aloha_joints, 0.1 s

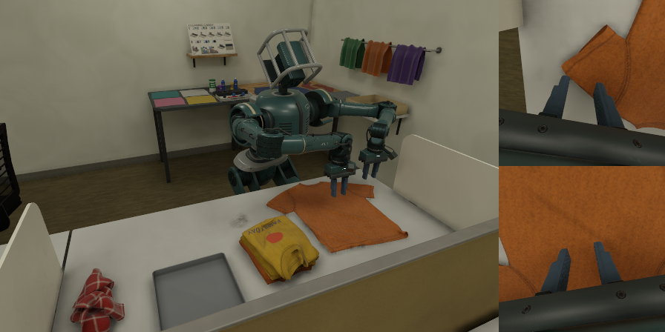R joints 98 21 -99 106 88 -84 99, 423 -34 79, 13 -4 -99, -24 -97 1, 34. L joints 87 52 -88 117 -91 91 48, 398 196 69, -2 0 -100, -30 -95 0, 34. Torso joints 259. Base. Camera 1041 -881 706, -73 50 -46, 57 82 0
[1.518, 0.900, -1.532, 2.042, -1.587, 1.595, 0.838, 0.31, 1.710, 0.359, -1.722, 1.842, 1.531, -1.467, 1.730, 0.31, 0.259, 0.000, 0.000, 0.000]

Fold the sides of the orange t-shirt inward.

[1.516, 0.844, -1.532, 2.004, -1.590, 1.597, 0.821, 0.31, 1.709, 0.360, -1.722, 1.843, 1.531, -1.466, 1.730, 0.31, 0.259, -0.001, 0.000, 0.032]
